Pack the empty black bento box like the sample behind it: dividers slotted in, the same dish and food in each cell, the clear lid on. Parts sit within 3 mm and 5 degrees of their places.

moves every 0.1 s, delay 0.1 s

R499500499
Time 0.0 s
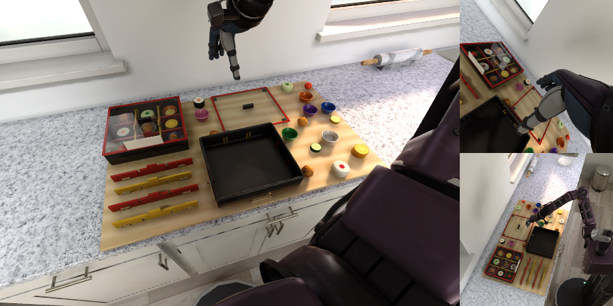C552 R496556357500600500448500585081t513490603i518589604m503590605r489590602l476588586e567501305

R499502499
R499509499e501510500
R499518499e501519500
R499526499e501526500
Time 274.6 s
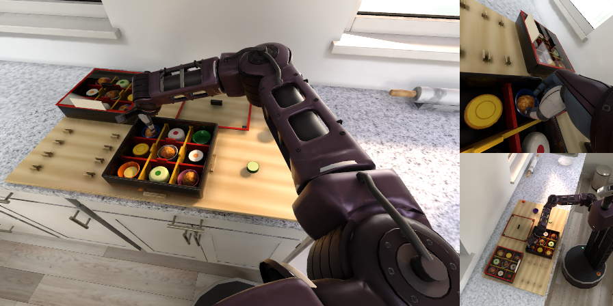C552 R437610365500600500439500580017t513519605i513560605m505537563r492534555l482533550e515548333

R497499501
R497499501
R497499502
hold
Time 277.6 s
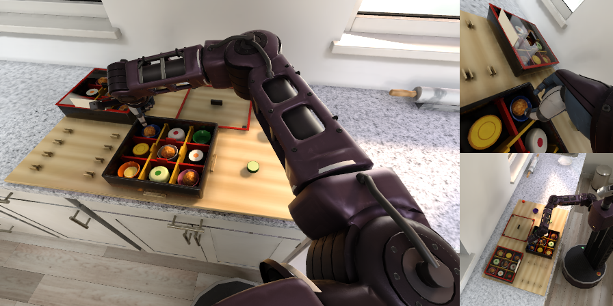C552 R435602365499600500467500594020t513517605i513562606m505537563r492534555l482533550e509543331

R499501498500501500500
hold
hold
R500499499
hold
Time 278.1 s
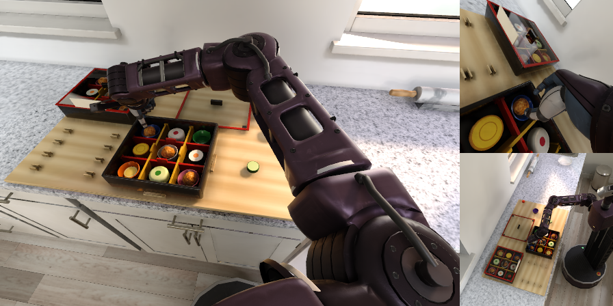C552 R435603365500600500468500595020t513517605i513562606m505537563r492534555l482533550e509544331

hold
R500503498500495499500
R499508498500491499500
R500515498
R500518499
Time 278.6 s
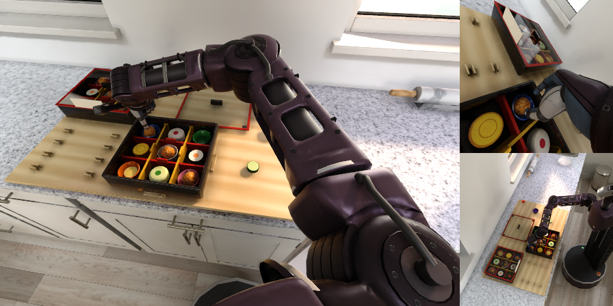C552 R435605365500600500461500592020t513517605i513562606m505537563r492534555l482533550e509544331

R500517499
R499512498
R500508498
R500505498
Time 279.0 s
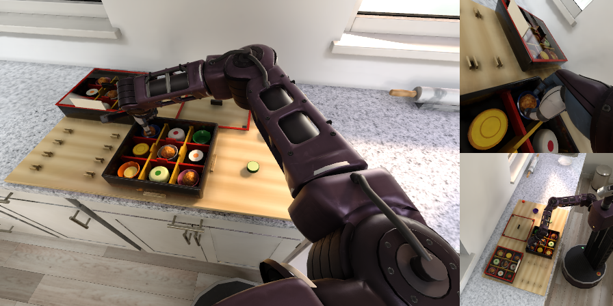C552 R435611365500600500460500592020t513517605i513562606m505537563r492534555l482533550e509548331

R500503499
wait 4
Rt500502500i500498500
hold
hold
R499501499
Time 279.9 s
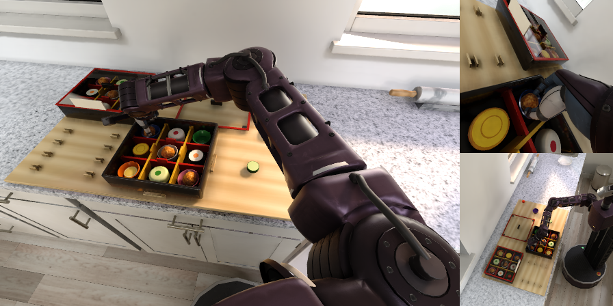C552 R435612365500600500460500592018t513518605i513560606m505537563r492534555l482533550e509549331

R499502499
R500503498
hold
Rt500501500i499499499
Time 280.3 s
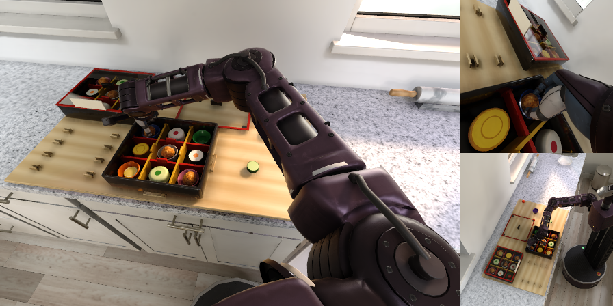C551 R435612365500600500460500592017t513518605i513560606m505537563r492534555l482533550e509550331

hold
hold
hold
hold
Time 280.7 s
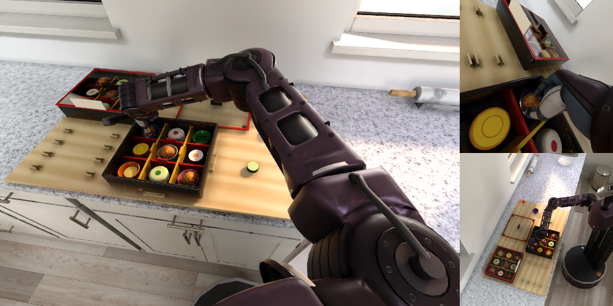C551 R435612365500600500460500592017t513519604i512560605m505537563r492534555l482533550e509550331

Rt500504499i501496499m500500499l500500499
R500502499501499500500t500508499i501493499m500500497r500500498l500500498
Rl501500498
R500501500t501507499m500500497r500500498l501500498
R500500500t501508499i501493499m500500497r500500498l501500498
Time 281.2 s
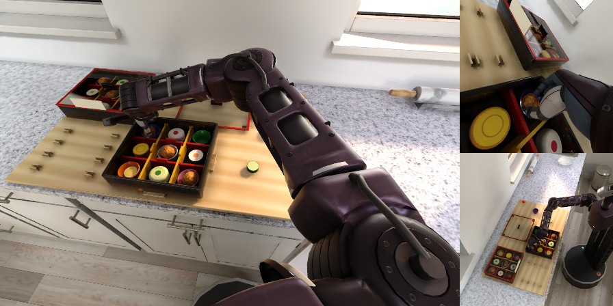C551 R435612365500600500460500592015t513520604i513558605m505537560r492534554l482533549e509550332

Rr500500498l500500498
Rm500500497r500500498l500500498
hold
Rt500508498m500500498r499500498l500500498
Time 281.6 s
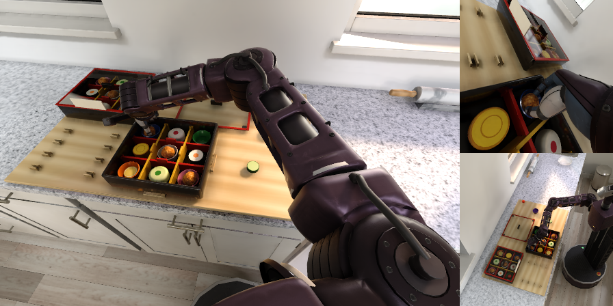C552 R435612365500600500460500591014t513521605i513558605m505537556r492534551l482533546e509549331

hold
R501500500
R502500501m500501499r500501499l500501499
hold
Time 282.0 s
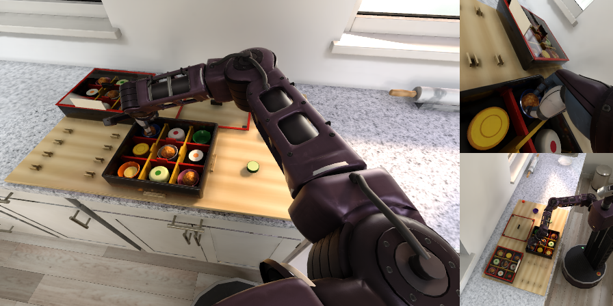C552 R435612365500600500460500592014t513521604i513559605m505537555r491534549l482533545e510549331

Rt501506499i500494499
Rt501504499i500496499m500499501
Rm500499502r500500501l500500501
hold
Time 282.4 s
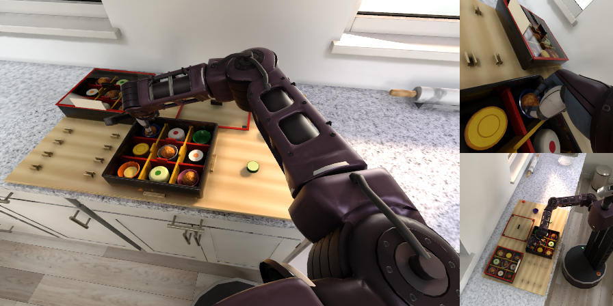C552 R436612365500600500460500592015t513521604i513559605m505537555r492535549l482534544e510550332

Rr500500502l501500502
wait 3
R500499499
hold
hold
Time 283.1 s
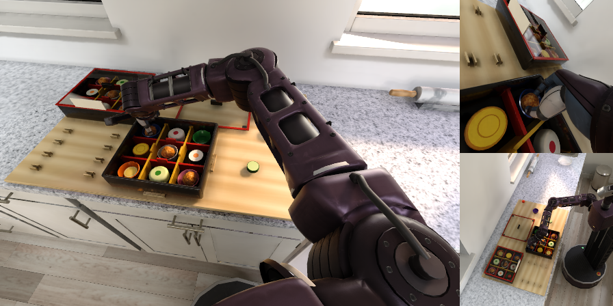C552 R436612366500600500460500591015t513521604i513559605m505537556r492535551l482534546e510550331

hold
hold
hold
hold
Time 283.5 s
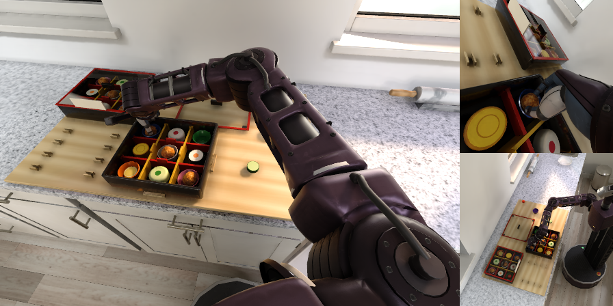C552 R436612366500600500460500592015t513521604i513559605m505537556r492535551l482534546e510549331

R499500498e499497499
hold
R499499498
R499499498
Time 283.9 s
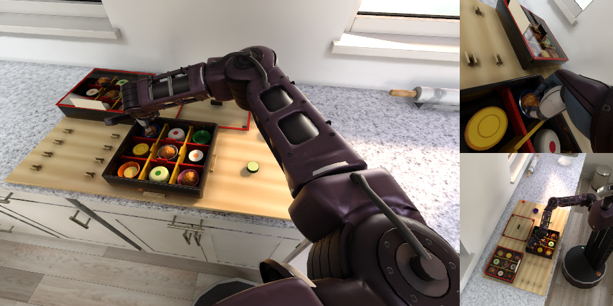C552 R436613365500600500460500591015t513521604i513559605m505537556r492535551l482534546e510549331

hold
Rt499504499i500495499m500500501
hold
hold
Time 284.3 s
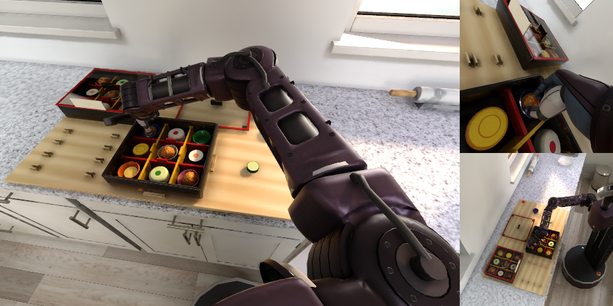C552 R436612365500600500460500592015t513521604i512559605m505537557r492535551l482534546e509549331

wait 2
R500500498
R500501498
hold
R499500498
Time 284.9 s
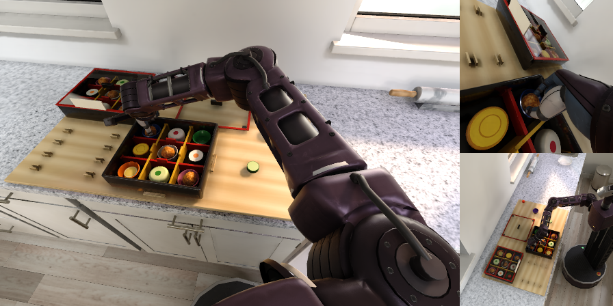C552 R436613365500600501460500591015t512521604i512559605m505537557r492535551l482534546e510549331

hold
R498500498
hold
hold
